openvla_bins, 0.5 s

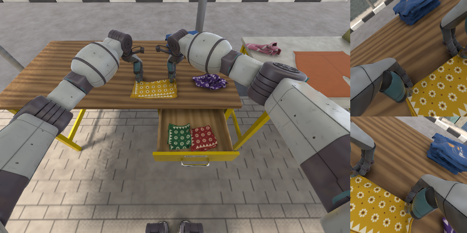R -24 -232 858, -6 84 54, -5 -55 84, 0, tips 22 49 152, 30 70 154, 6 70 154. L -227 -233 859, 0 83 56, -6 56 -83, 0, tips 22 -51 151, 30 -70 154, 6 -69 154. Base. Head 0 56. Camera 1407, 0 -56 -83

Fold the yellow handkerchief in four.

130 120 129 128 128 128 52 128 119 128 128 136 128 128 135 128 128 120 129 128 128 128 53 128 137 129 128 120 128 128 120 128 128 128 128 128 128
